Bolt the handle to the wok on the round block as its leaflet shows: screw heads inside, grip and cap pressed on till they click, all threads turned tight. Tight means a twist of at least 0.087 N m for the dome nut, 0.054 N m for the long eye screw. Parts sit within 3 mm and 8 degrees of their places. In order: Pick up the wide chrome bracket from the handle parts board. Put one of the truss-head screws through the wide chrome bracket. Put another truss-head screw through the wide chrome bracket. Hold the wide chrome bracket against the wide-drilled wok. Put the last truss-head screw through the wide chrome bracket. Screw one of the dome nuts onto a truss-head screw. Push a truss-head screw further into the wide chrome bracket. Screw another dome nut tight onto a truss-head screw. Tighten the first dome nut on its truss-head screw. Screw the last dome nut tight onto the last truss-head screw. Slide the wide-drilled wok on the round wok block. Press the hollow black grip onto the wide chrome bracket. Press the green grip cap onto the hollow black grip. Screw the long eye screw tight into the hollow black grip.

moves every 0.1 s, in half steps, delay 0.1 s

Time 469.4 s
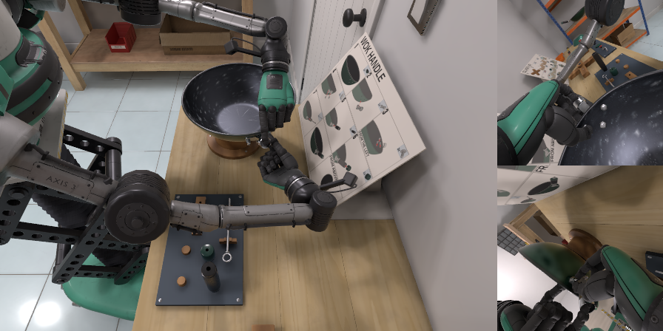C552 R512631372455458579485590540000t514538624i516556625m506545563r490543556l478542551e457604311 L510624371498597474505526596027t516481624i516423625m506455563r490457556l478458551e438574432

Rt500498500i501502500m500500502r500499502
Rt499495500i501505500m500500503l500499502
Rt497497500i504503500r500499502
Rt493501500i506500500m500500502r500500502l501499502
Rt491504500i508496500m500500502r500500502
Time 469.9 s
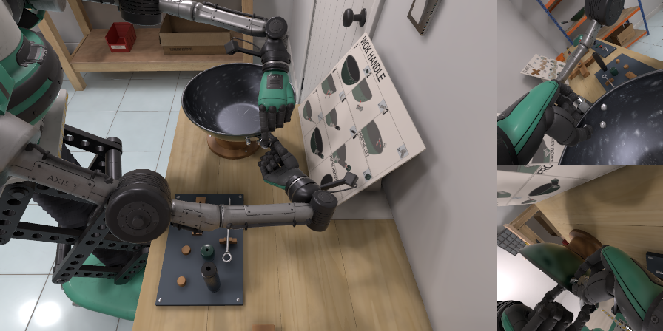C552 R513631372456458579485590540003t512534624i519560625m506545566r490542558l478541553e457603311 L510625371497597474505526596027t516481624i516423625m506455563r490457556l478458551e438574432

Rt494506500i506495500r500500502
Rt501508500i501493499m500500502l500500501
Rt508512498i496488497
Rt513515496i494484494r500500501l500500501 Li502514498
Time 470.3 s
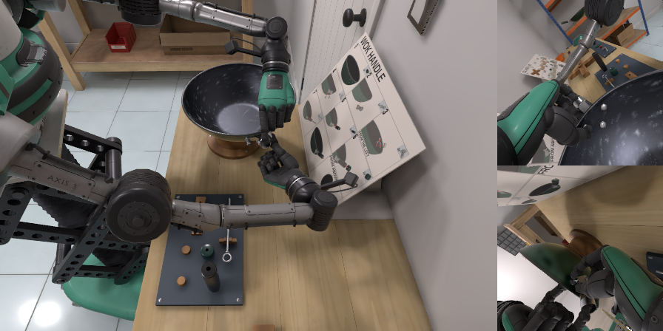C552 R513631372456458579485590540000t507541625i525554626m506545568r490542561l478541555e457603311 L510625371497597474505526596027t517481624i516423625m506455563r490457556l478458551e438574432

Rt515509498i495489496
Rt514510497
Rt513512496m500500501
Rt512515495i499487495
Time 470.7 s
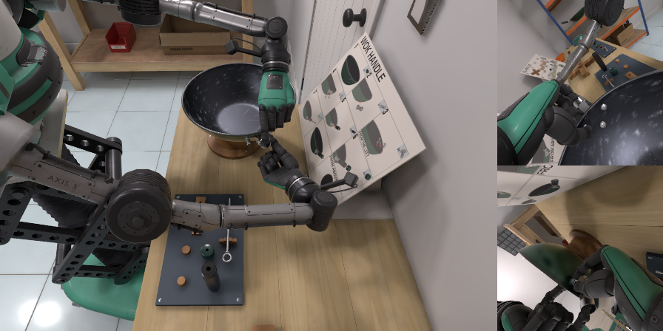C552 R513631372456458579485590540000t511538625i520555626m506545569r490542561l478541555e457603311 L510625371497597474506526596027t517481624i516423625m506455563r490457556l478458551e438574432

Rt512516494i499486494r500500501
Rt511518493i499484493l501500501
Rt511518492i499483492
Rt511519492i500482492
Rt511519492 Lt495486497
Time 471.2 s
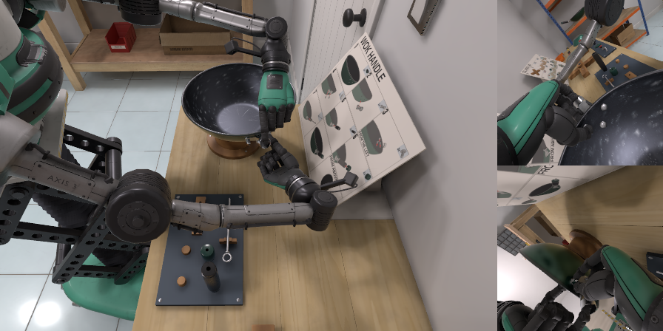C552 R513631372456458579485590540000t510538624i518555626m506545569r490542562l479541556e457604311 L510625371497597474506526596027t517481624i516423625m506455563r490457556l478458551e438574432

Rt506500500i498501500
Rt505496500i495504499
Rt505495500i495505499
Rt501497500i500502499
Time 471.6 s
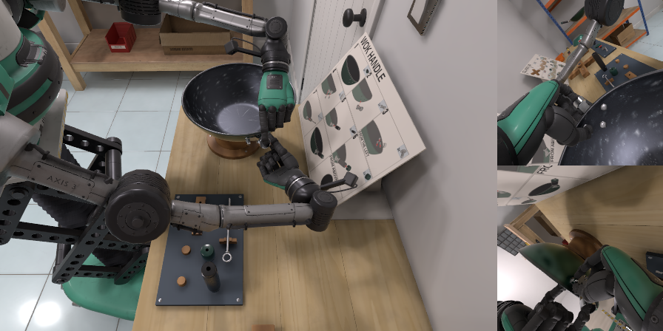C552 R513631372456458579485590540003t514535624i516559625m506545569r490542562l479541556e457604311 L510625371498597474506526596027t517481624i516423625m506455563r490457556l478458551e438574432

Rt495500500i505500500
Rt490504500i508497500
Rt490506500i508495500
Rt496507500i504494500
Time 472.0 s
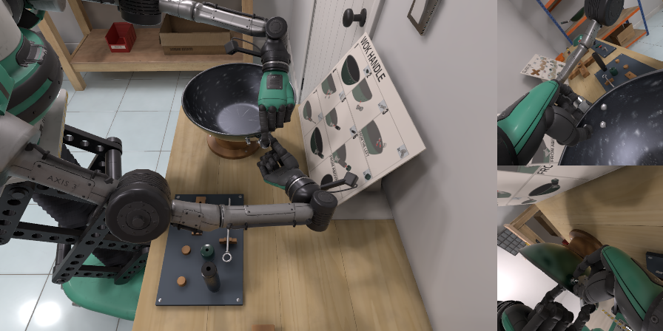C552 R513631372456458579485590540001t508535624i523558625m506545569r490542562l479541556e457603311 L510625371498597474506526596027t517481624i516423625m506455563r490457556l478458551e438574432

Rt505511499i498490498
Rt512515497i495485495
Rt514515496i495484494
Rt515509498i496489496
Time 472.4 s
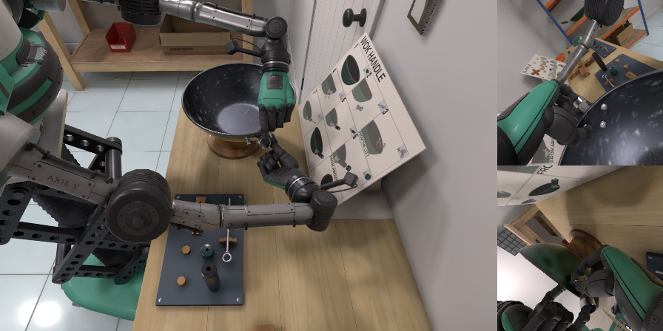C552 R513631372456458579485590540000t508541625i524553626m506545569r490542562l479541556e457603311 L510625371498597474506526596027t517481624i516423625m506455563r490457556l478458551e438574432

Rt514510497
Ri496488495
Rt511513495
Rt511515495i497487494
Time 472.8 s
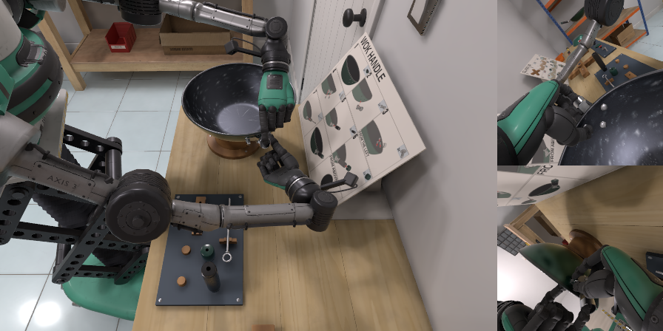C552 R513631372456458579485590540000t511538625i522554626m506545569r490542562l479541556e457603311 L510625371497597474506526596027t517481624i516423625m506455563r490457556l478458551e438574432

Rt511515494i497486493
Rt511516494
Rt511517494i500486494
Ri502487495
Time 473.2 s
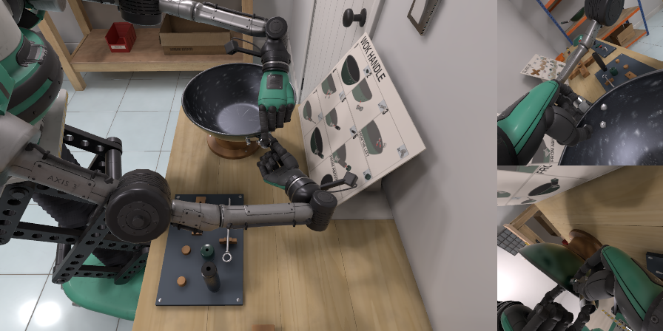C552 R512631372455458579485590540000t513538625i517555625m506545569r490542562l479541556e457604311 L510625371498597474505526596027t516481624i515423625m506455563r490457556l478458551e438574432

Rt502513495i503490496 Lt496486497
Rt497502499i503499499
Rt494496500i503504500
Rt497496500
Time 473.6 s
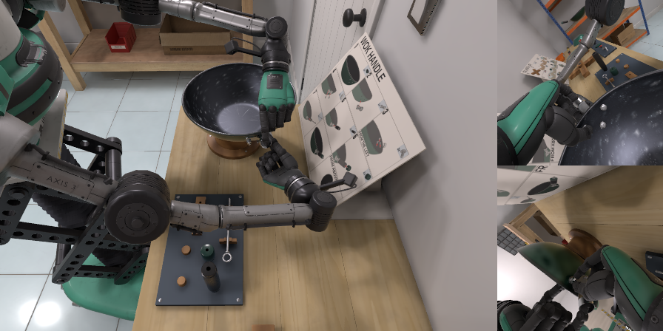C552 R512631372455458579485590540000t512538624i519557625m506545569r490542562l479541556e457604311 L510625371498597474505526596027t516481624i515423625m506455563r490457556l478458551e438574432

Ri500502500 Lt496485497
Rt503497500i498501500
Ri497501500
Rt499500500i501500500
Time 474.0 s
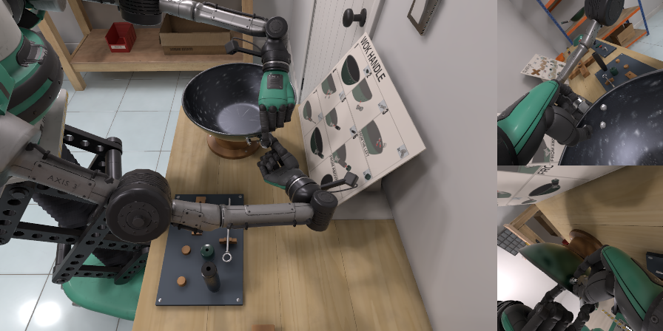C552 R513631372456458579485590540003t511534625i519560625m506545569r490542562l479541556e457603311 L510625371498597474505526596027t516481624i515423625m506455563r490457556l478458551e438574432

Rt501500500i499500500m500499502r500500502l500499501
Rt503499500i498501500m500499504r500498503l500498503
Rt504499500i496501500m500499504r500499503
Rm500499503l500499502
Ri499500500r500500501 Lt497485497
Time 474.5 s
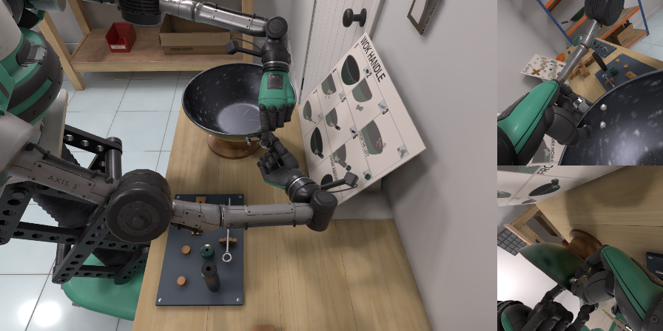C552 R513631372456458579485590540004t515533625i516561625m506543574r490540566l478539559e457603311 L510625371498597474506526596027t516481624i515423625m506455563r490457556l478458551e438574432

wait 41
R501498502502500495500 Lt497485497
R501498502506500488500
R504500503507498483500
R504500503509496478500
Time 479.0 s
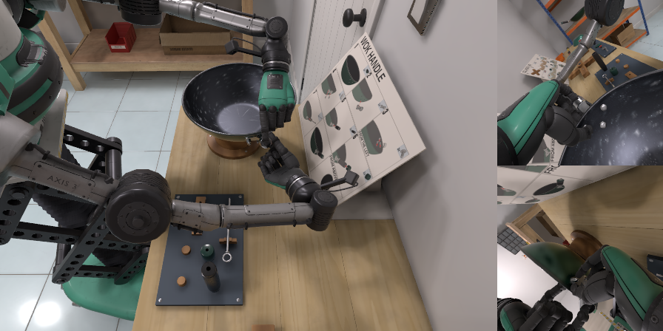C552 R513631372452458577491590543004t515533625i516561625m506543574r490540566l478539559e457603312 L510625371498597474506526596027t517481624i515423625m506455563r490457556l478458551e438574432

R504498505510496475500
R504498505512496474500
R504498503510496475500 Li501513498
R504498503508494474500
